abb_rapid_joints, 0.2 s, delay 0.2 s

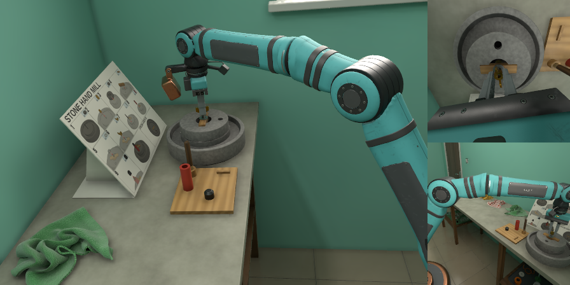R joints 23 28 64 0 87 -51, 866 -341 133, 0 0 -100, -46 89 0, 18. Camera 305 755 736, 38 -77 -51, -92 -38 -10
MoveAbsJ [22.9,28.2,64.4,-0.1,87.3,-50.5], vmax, fine, tool0;
g_MoveTo 17.9;

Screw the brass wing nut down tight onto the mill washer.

MoveAbsJ [23.0,28.3,65.3,0.1,86.4,-15.3], vmax, fine, tool0;
g_MoveTo 0.0;
